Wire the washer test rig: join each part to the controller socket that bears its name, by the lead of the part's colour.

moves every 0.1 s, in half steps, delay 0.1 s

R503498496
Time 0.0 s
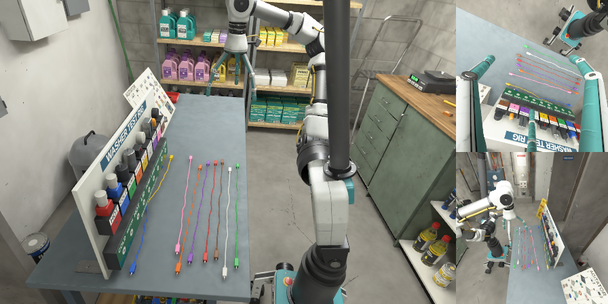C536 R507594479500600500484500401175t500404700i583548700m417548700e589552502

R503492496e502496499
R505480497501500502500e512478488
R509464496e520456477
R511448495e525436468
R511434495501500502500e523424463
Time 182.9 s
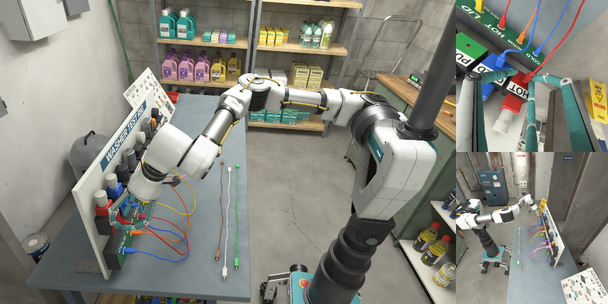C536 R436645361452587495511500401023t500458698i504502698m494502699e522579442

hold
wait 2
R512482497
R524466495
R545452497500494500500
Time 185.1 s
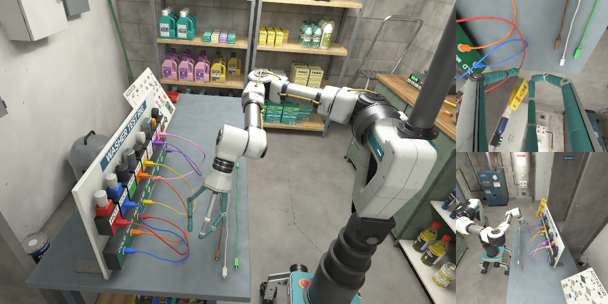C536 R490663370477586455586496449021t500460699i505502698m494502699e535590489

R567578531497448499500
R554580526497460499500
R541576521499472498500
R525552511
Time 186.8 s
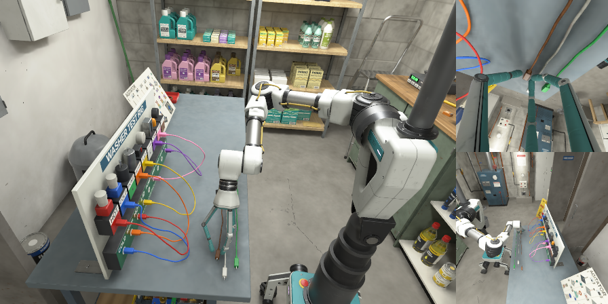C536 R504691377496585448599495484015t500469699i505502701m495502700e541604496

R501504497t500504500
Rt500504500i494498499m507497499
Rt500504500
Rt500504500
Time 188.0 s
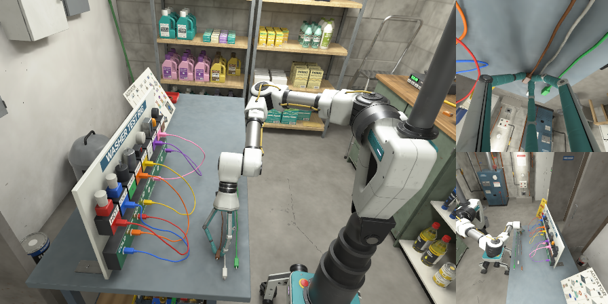C536 R504692377496585448598495484006t500479698i503500700m496501701e541604495

R502430504503512501500t500528489
R500408509503520501500
R497386517501526502500
R493374528501532502500t500527490
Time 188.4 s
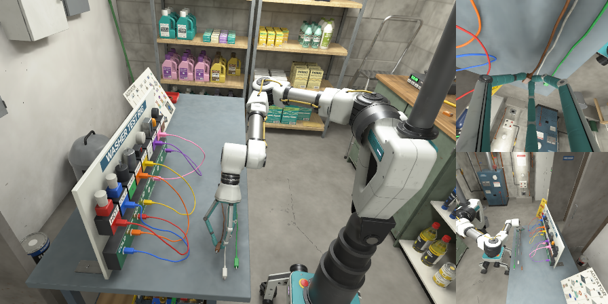C536 R504682378492586449597495476005t500480697i502501700m496501701e541600497

R486366537501536502500
R482364546502538499500e535426541
R475368556502540499500e539424541
R469372565503540501500e544426542
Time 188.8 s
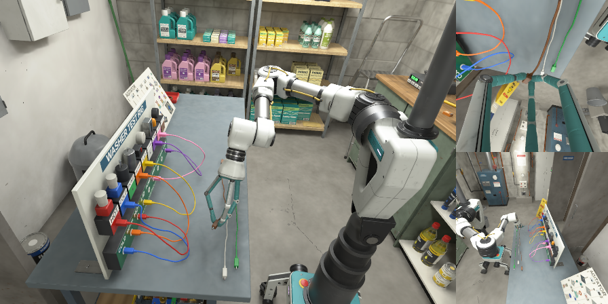C536 R500661384482586452591496458005t500480697i502501700m496501701e546590503

R461382573501540502500e548434542
R454390581501540502500
R444404588501540502500
R436416594503540501500
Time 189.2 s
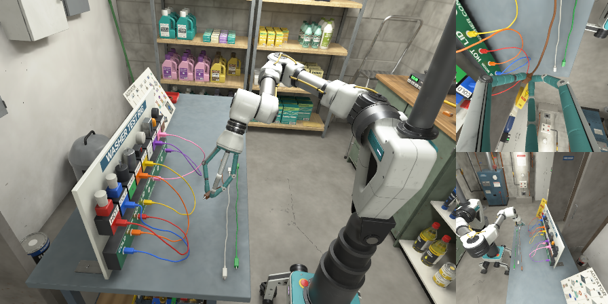C536 R493643397471586458579497439005t500480697i502501700m496501701e552579509

R427434598503540501500
R419452601503540501500
R413476602503540501500e524494518
R409496602503538501500e514502511
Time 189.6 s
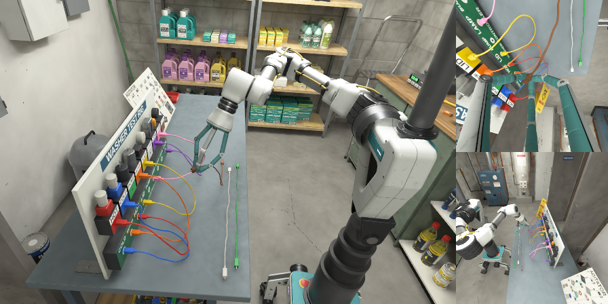C536 R481633413462586466564497423005t500480697i502501700m496501701e558574514

R407520598503540501500e509512509
R408542596503540501500e500524504
R413564589501540502500e494532501
R420578584501540502500e488542497
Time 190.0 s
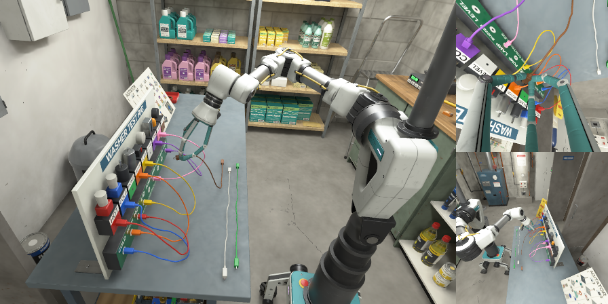C536 R465636430456586475546498411005t500480697i502501700m496501701e560575515

R428594578503540501500e488548497
R436600572504540503500e483552492
R445610567504540503500
R453614564504540503500
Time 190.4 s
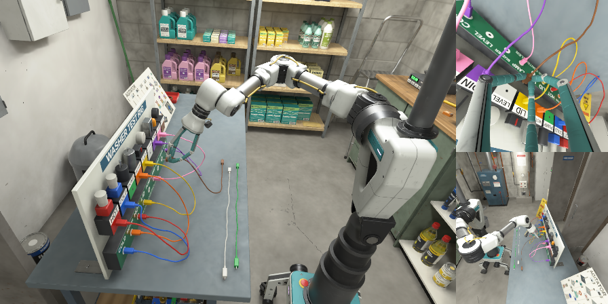C536 R453651443452586486525499403005t500480697i502501700m496501701e557581514

R463614563502538504500
R471606560502534504500
R480586556501526502500
R486562551501516502500
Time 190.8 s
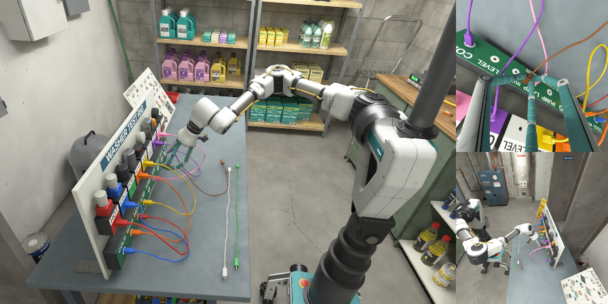C536 R446669454449586497505500400005t500480697i502501700m496501701e555591512

R492538535
hold
R501506506
hold
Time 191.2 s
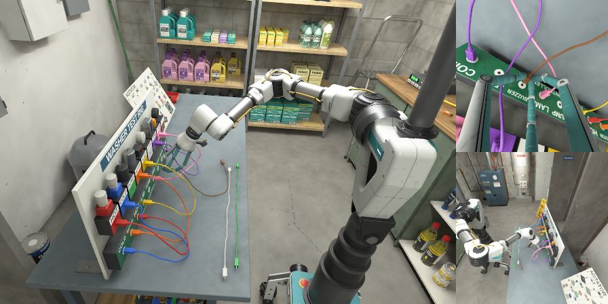C536 R445676460449586499501500400005t500480697i502501700m496501701e556596513

hold
hold
R498496496501496502500
R496496495501492502500
R491496495
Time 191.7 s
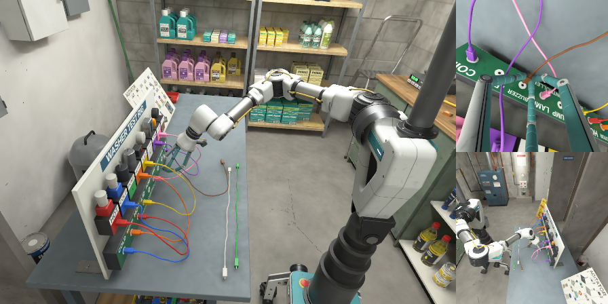C536 R445676460448586500501500400005t500480697i502501700m496501701e556596513

R489496496501494502500e494494496
R485496496
R486496498
hold
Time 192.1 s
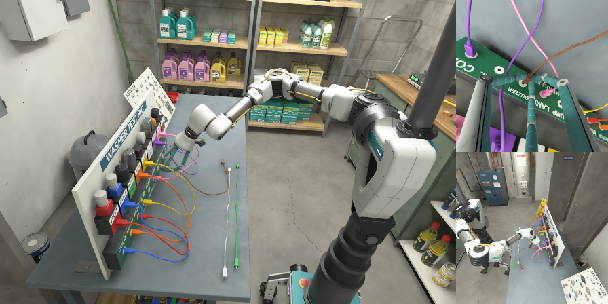C536 R442676460448585498504500400005t500480697i502501700m496501701e555595512

hold
Rt500531488i456475470m546475469
Rt500535485i452473465m550473464
Rt500539483i448470460m554470459
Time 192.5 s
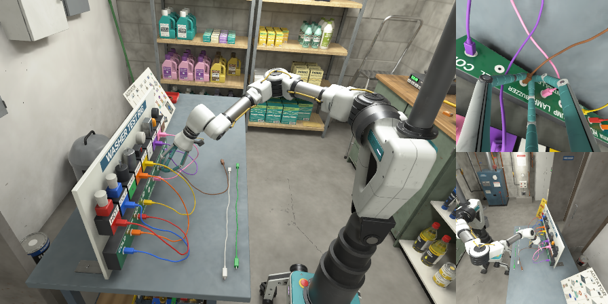C536 R442676460448585498505500400004t500481697i502501700m496501701e554595512

hold
Ri448470460
R490498498
R471498498
R460498499
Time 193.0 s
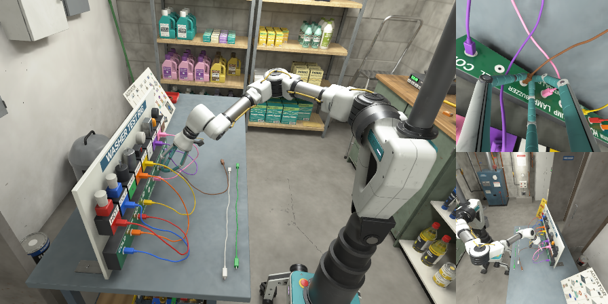C536 R441676460448585498504500400004t500482697i502501700m496501701e554595512

R462498498
R479498497t500537484
R492498497
R503498496
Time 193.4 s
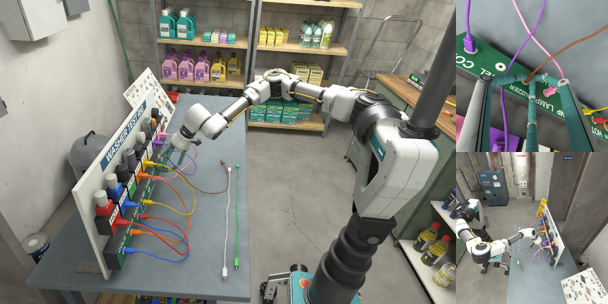C536 R439676460448586498504500400004t500482696i504501700m498502700e552595509

R504498498
hold
hold
hold
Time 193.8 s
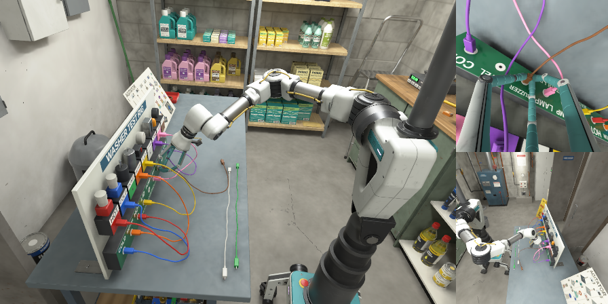C536 R439676460448585498504501400004t500482696i503501700m497502700e553595510

Rt500519493i462478475m538478475
Rt500483501i500500498m500500498
Rm500500497
Rt500482501
Rt500488501
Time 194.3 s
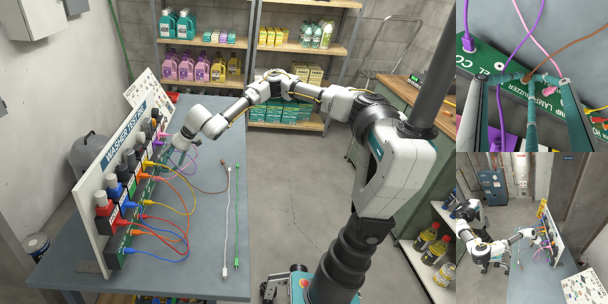C536 R439676460448585498505500400014t500469697i506502699m496502699e553595510

Rt500495501
Rt500500501
Rt500501501
Rt500500501
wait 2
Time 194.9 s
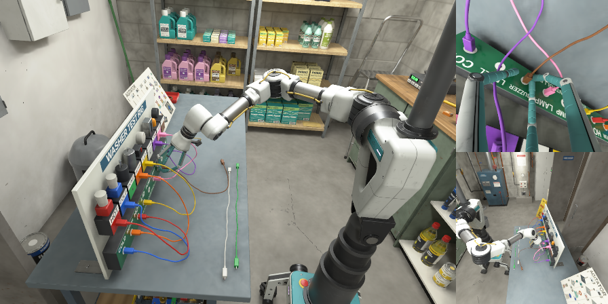C536 R439676460448585498505500400022t500460699i505503699m495503699e553595511

R512482497
R523464492500502500500
R535438481498508501500
R544420471498516501500i496498498e509466509
R548408447498528501500i497499498e493460494
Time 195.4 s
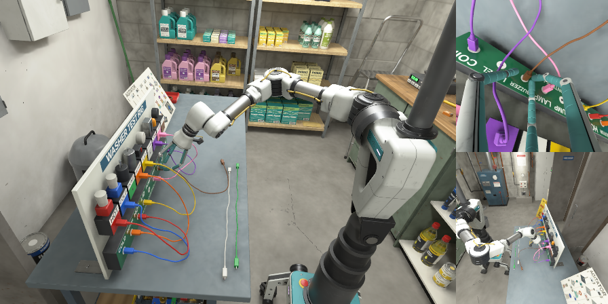C536 R442672459447585498503500400021t500460699i506502699m495502698e555594512

R551404425500538500500i498500499e473456475
R558404411500546500500
R566410414500550500500
R583428442498552501500
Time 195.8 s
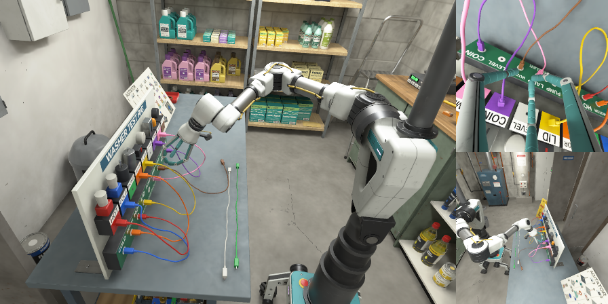C536 R449657450448585507485499401021t500460699i505502698m495502698e552587510

R598450479498554501500
R604482524498554501500e516492515
R600508559498552501500e536502534
R590528584498552501500
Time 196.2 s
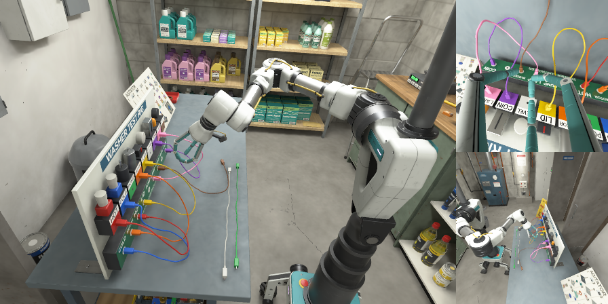C536 R464648446451585521458498409021t500460699i505502698m495502698e550583507

R580542595497552499500
R571550601499554498500
R566556604499554498500
R561558604500554500500e548530537
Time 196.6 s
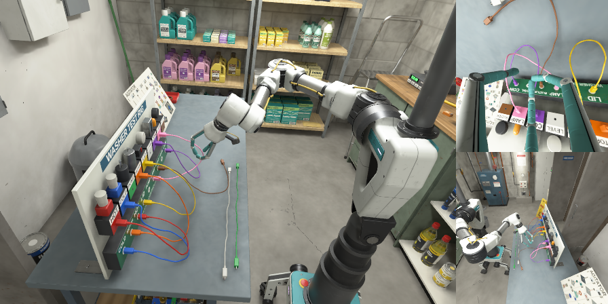C536 R476653459457585531437496423021t500460699i505502698m495502698e557586514

R561562602498552501500e553528537
R558564601498552501500
R555568600498552501500
R553574599500552500500
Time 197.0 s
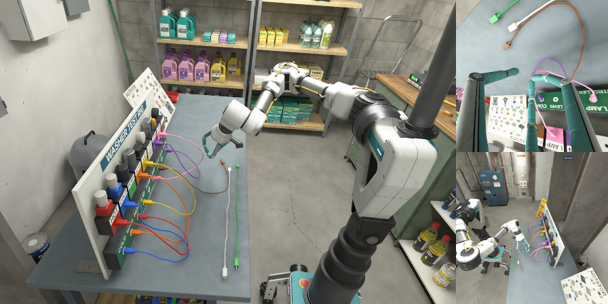C536 R486663476468585541417496444021t500460699i505502698m495502698e565591520

R550578594500550500500
R545574578500538500500
R537564560500526500500
R525544539
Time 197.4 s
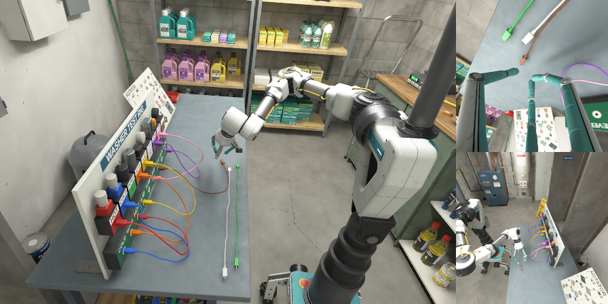C536 R496677494482586548404495472021t500460699i505502698m495502698e572596524

hold
hold
hold
hold
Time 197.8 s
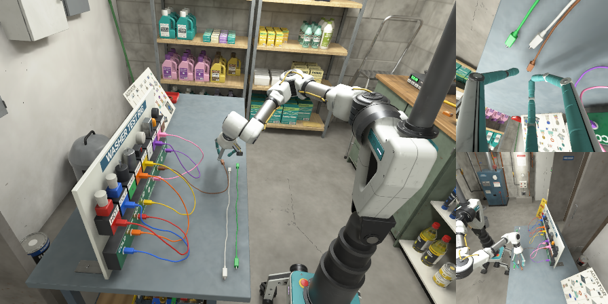C536 R499682499485586549403495478021t500460699i505502698m495502698e575599525

R501510497t500502500i499501501m500501501e497500499
R501524497501502502500t500505500i498500501m502500501e494506496
R500536496i497499501m503499501
R500542496t500504500
